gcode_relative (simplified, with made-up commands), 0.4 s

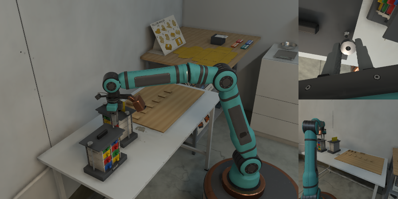R 785 219 234, 0 0 -100, 8 -100 0, 26. Base. Camera 350 1400 1045, 18 -86 -48, -98 -20 -2

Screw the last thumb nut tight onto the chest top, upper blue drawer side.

G91 G1 X5.7 Y0.4 Z-9.3 A0.0 B0.0 C0.0 S15.8
